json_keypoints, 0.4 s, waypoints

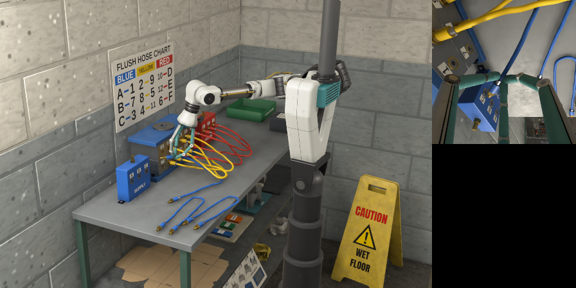R 625 -75 137, 20 27 -94, -78 62 1, 2, tips 0 -14 199, 0 2 198, -6 3 196. Base. Camera -618 1538 1027, 50 -78 -38, -84 -55 1
{"arm": {"points": [600.8, -107.3, 250.0, 633.8, -82.1, 136.9, 616.8, -68.5, 137.1], "thumb": [0.0, -13.7, 198.8], "index": [0.2, 1.8, 198.1], "middle": [-5.7, 2.9, 195.5]}, "base": [0.0, 0.0, 0.000]}

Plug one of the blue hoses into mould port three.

{"arm": {"points": [611.0, -218.7, 284.4, 659.8, -234.2, 168.6, 634.6, -157.6, 176.1], "thumb": [0.0, 25.0, 180.0], "index": [-43.0, -25.1, 167.1], "middle": [31.7, -17.9, 172.7]}, "base": [0.0, 0.3, 0.000]}
